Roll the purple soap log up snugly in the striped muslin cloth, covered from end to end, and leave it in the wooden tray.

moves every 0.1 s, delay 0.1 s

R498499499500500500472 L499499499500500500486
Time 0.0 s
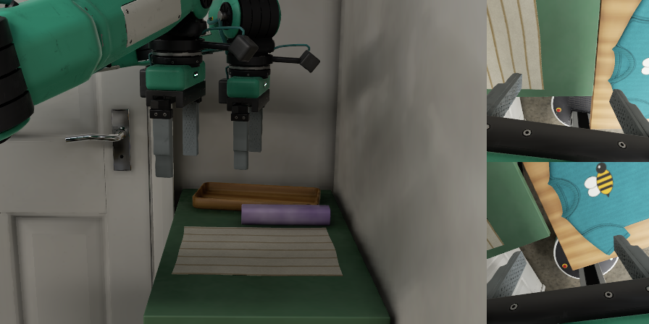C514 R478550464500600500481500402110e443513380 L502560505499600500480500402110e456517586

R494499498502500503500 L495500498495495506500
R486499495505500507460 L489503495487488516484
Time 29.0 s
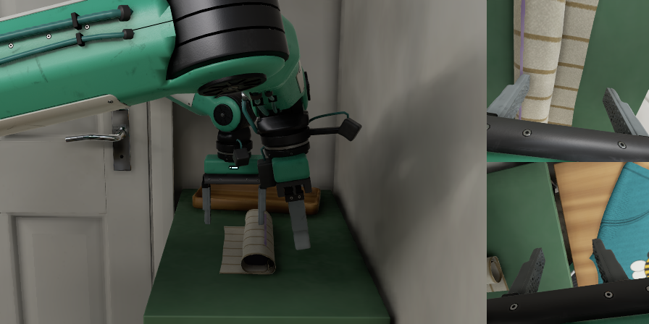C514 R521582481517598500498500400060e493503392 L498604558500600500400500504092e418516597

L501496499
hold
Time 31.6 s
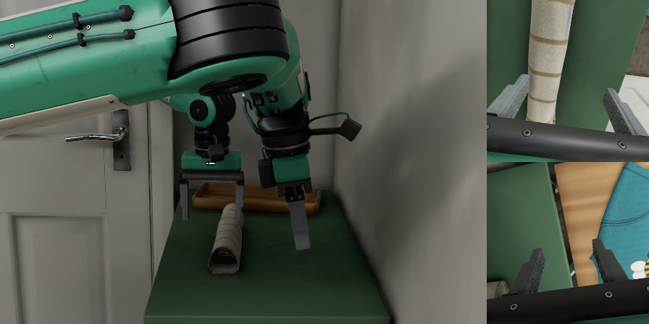C514 R521582481517598500498500400060e493503392 L487603559500600500400500505092e410515603

hold
hold
L513502498500500500488
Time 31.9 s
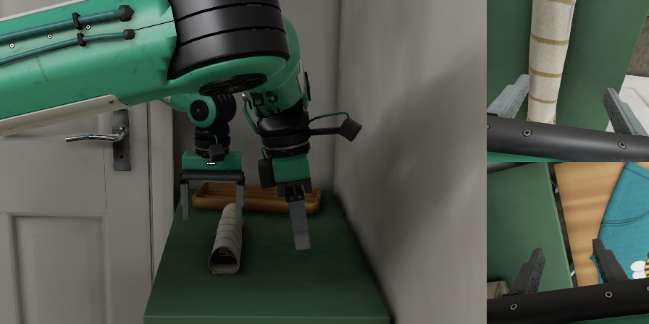C514 R521582481517598500498500400060e493503392 L487603559500600500400500505092e410515603

L525505498500501500484
L520512498e520509487
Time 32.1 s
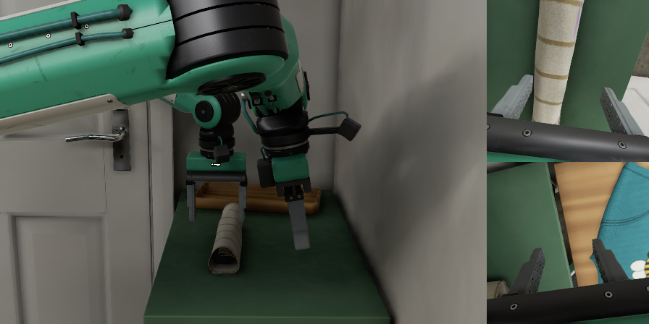C514 R521582481517598500498500400060e493503392 L492604559500600500400500506076e414517600

L507519499500500499496e513510492
L500523499e507511496
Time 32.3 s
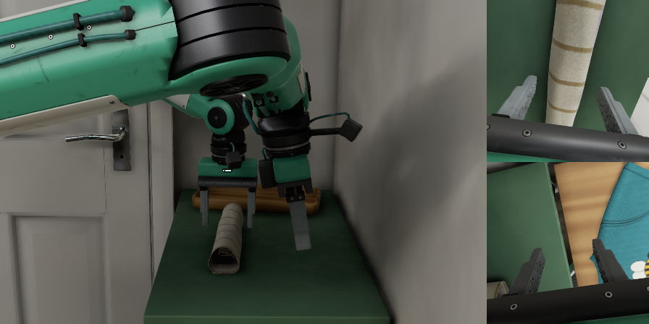C514 R522582481517599500498500400060e493503392 L494609558499600500400499506072e416518599

L499522500
L499513500
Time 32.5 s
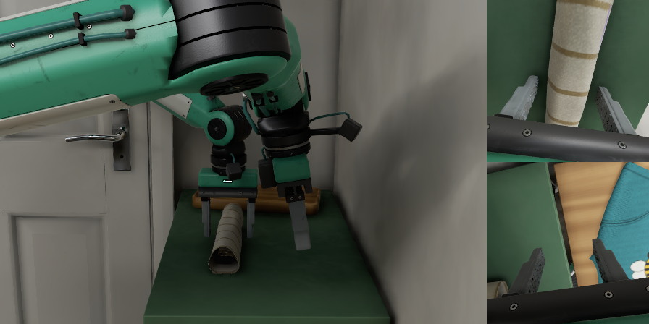C514 R521582481517598500498500400060e493503392 L494614558500600500400500506072e417521599

L499503499
hold
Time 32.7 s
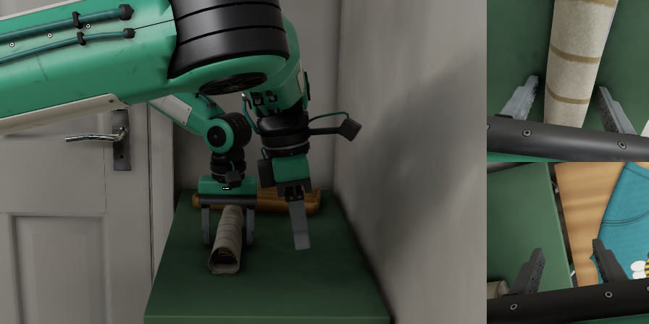C514 R521582481517598500498500400060e493503392 L494615558500600500400500506072e418521598

L499499499501500500460
L499499499501500500460
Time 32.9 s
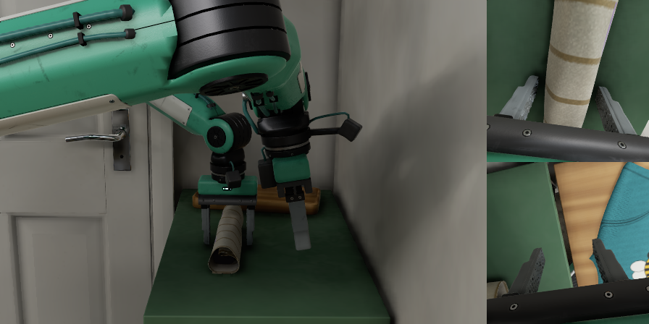C514 R521582481517598500498500400060e493503392 L494615558500600500400500506062e418521598

L499499499500500500460
L499499500500500500460
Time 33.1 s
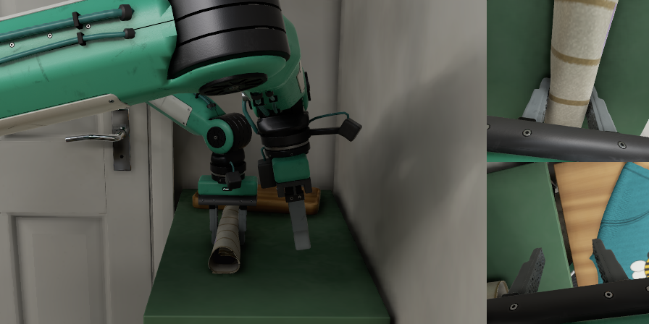C514 R521582481517598500498500400060e493503392 L494615558500600500400500506040e418521598

hold
hold
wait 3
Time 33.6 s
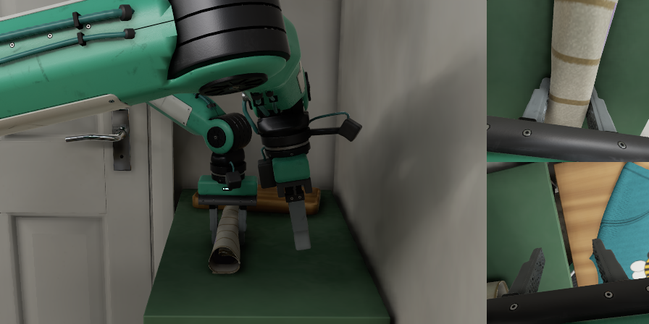C514 R521582481517598500498500400060e493503392 L494615558500600500400500506040e418521598

hold
L499484500
L499471501500499500500
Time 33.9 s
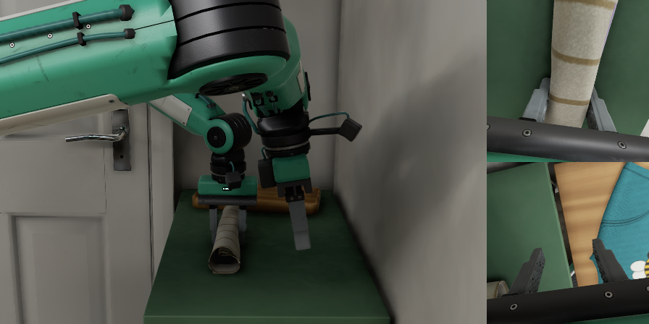C514 R521582481517598500498500400060e493503392 L494613559500600500400500506040e417520599

L501469506500495500500
L502475513500489500500
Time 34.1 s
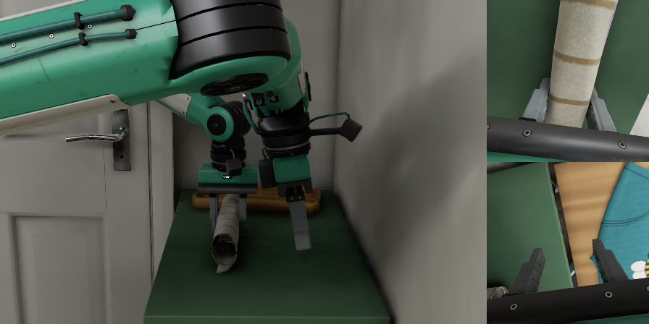C514 R521582481517598500498500400060e493503392 L494607560500600500400500503040e416518600

L505484526500478500500e496493502
L508493536500469500500e496497502
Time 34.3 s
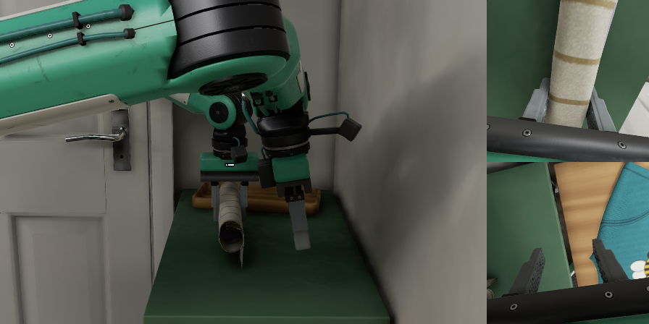C514 R521582481517598500498500400060e493503392 L495603565500600500401500487040e414516600

L509498541500465499500e498503502
L508498542500465499500e498504502
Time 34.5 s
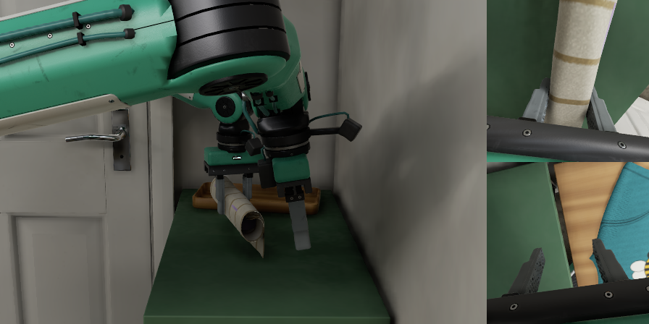C514 R521582481517598500498500400060e493503392 L498603577500600500411500455040e413516601

L508497542500465499500e502504500
L508497541500465500500
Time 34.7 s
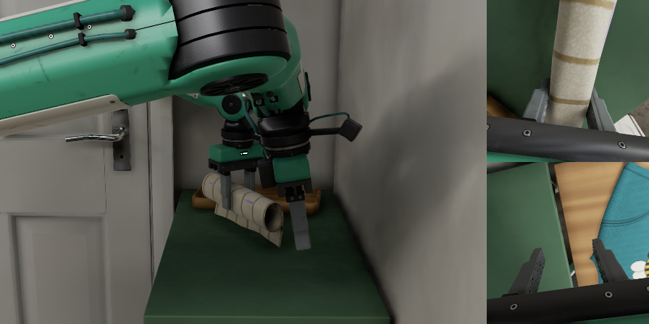C514 R521582481517598500498500400060e493503392 L500603584500600500421500438040e412517602

L509498540500465500500
L509498540501465500500
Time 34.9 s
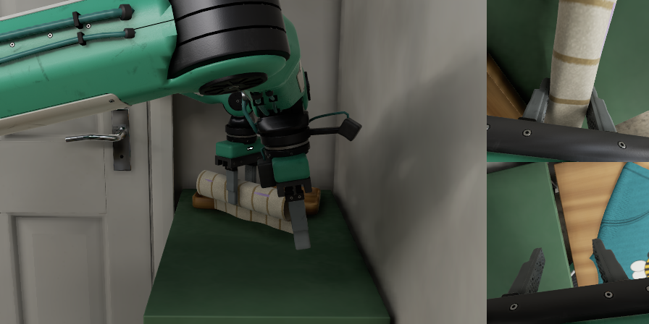C514 R521582481517598500498500400060e493503392 L502603593500600499441499420040e413518602

L508498540501465499500e511506494
L507499539500467499500
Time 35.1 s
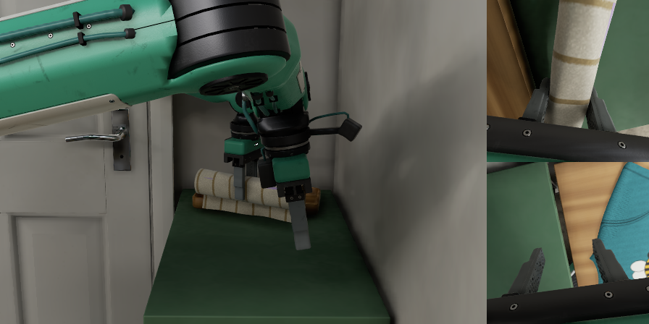C514 R521582481517598500498500400060e493503392 L504603602500600500464500407040e414519601

L507501539500479499500
L507503538501492500500
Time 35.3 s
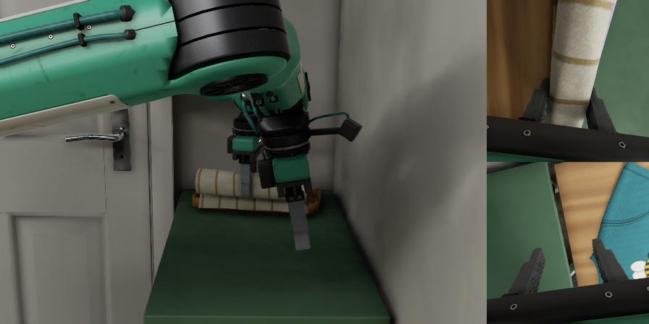C514 R521582481517598500498500400060e493503392 L506604611500600499482499402040e416522600

L506506535
L504508530
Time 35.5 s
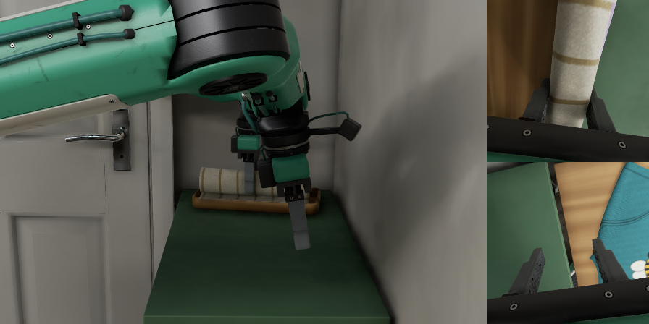C514 R521582481517598500498500400060e493503392 L508606619500600500483500401040e419526598

L503509523
L502510518
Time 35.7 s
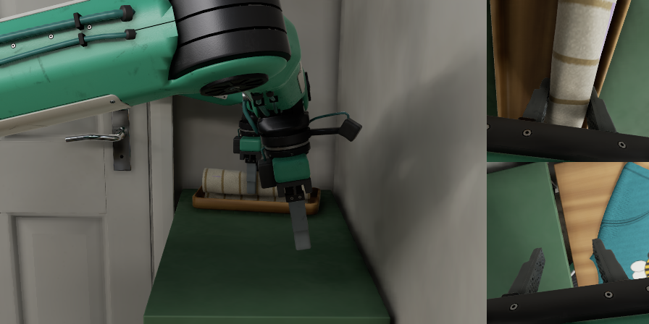C514 R521582481517598500498500400060e493503392 L509609625500600500483500401040e422530595

L502511515
L502510513
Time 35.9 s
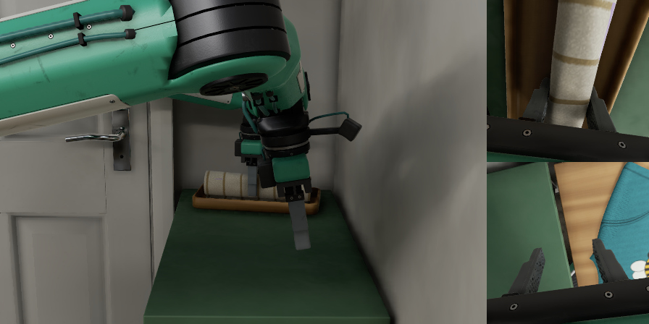C514 R521582481517598500498500400060e493503392 L509612629500600500483500401040e426534592

L500505507
hold
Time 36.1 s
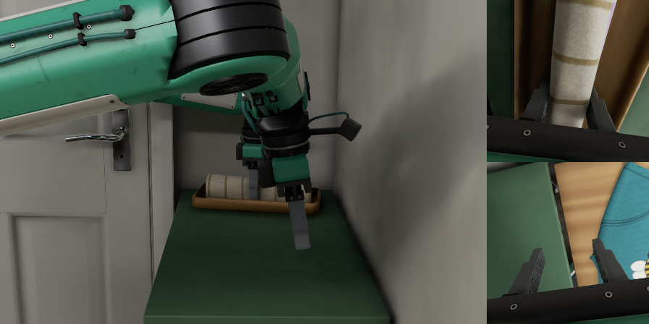C514 R521582481517598500498500400060e493503392 L510614631500600500483500401040e429537588

L497497498
hold
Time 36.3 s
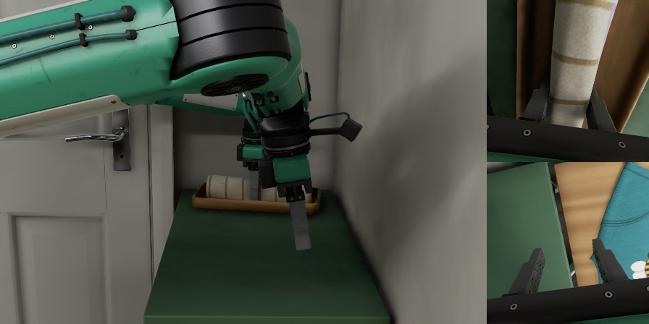C514 R521582481517598500498500400060e493503392 L510614632500600500483500401040e429537588

hold
hold
hold
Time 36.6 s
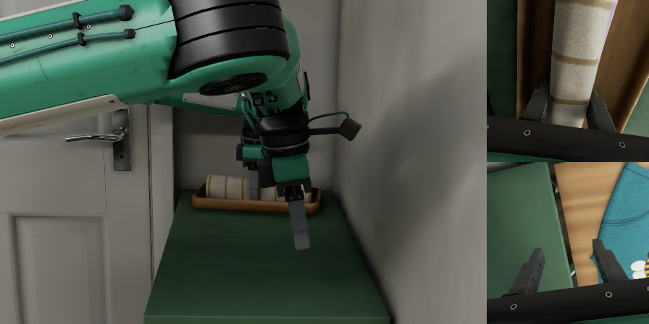C514 R521582481517598500498500400060e493503392 L510614631500600500483500401040e429538588

L497497497500500500526
L497498497
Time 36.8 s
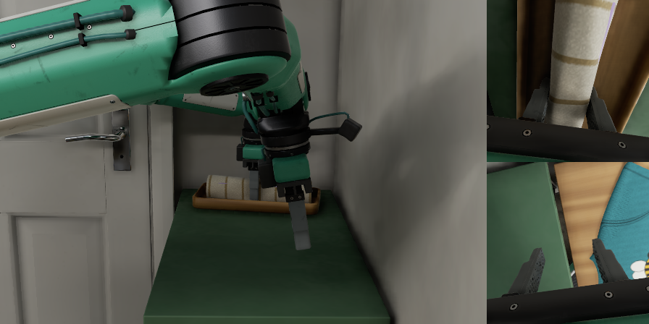C514 R521582481517598500498500400060e493503392 L510614631500600500483500401040e429537588

hold
hold
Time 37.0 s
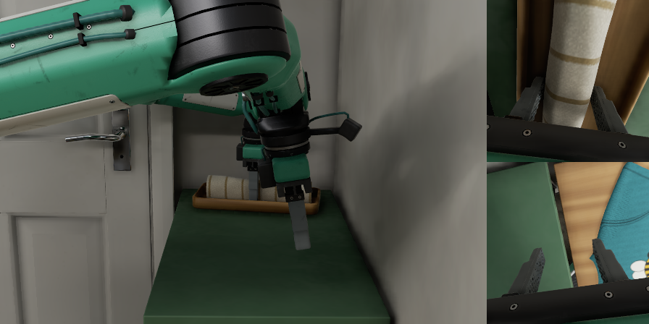C514 R521582481517598500498500400060e493503392 L510614631500600500483500401066e429538588

hold
L497487498
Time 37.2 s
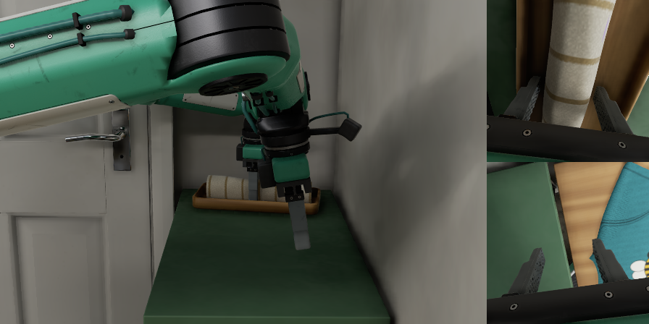C514 R521582481517598500498500400060e493503392 L510614631500600500483500401066e429538588

L497469498
L496458495e493474510
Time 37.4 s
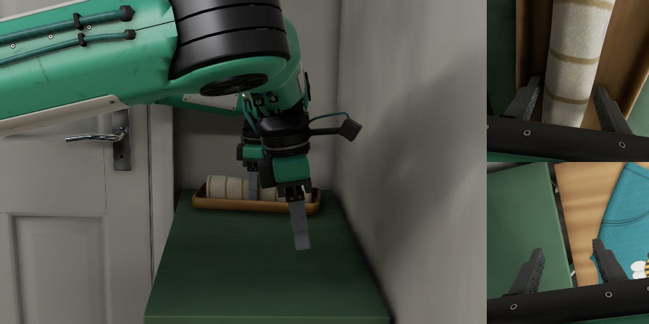C514 R521582481517599500498500400060e493503392 L510610631500600500483500401066e427534590

L495458491e490471509
L493462485e486472511
